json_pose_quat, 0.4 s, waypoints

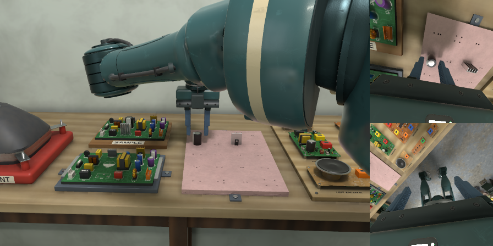R 351 -27 372, 0 0 -100, 0 -100 0, 110. L 399 534 40, 0 0 -100, 51 -86 0, 37. Base. Camera -282 120 372, 78 52 -36, 55 -83 0
{"right": {"position": [0.351, -0.027, 0.372], "rotation": [0.001, -1.000, 0.000, 0.000], "gripper": 0.110}, "left": {"position": [0.399, 0.534, 0.040], "rotation": [0.000, 0.964, 0.266, 0.001], "gripper": 0.037}, "base": [0.000, 0.000, 0.000]}

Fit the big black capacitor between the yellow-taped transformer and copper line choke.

{"right": {"position": [0.352, -0.027, 0.372]}, "left": {"position": [0.399, 0.534, 0.021], "gripper": 0.021}}
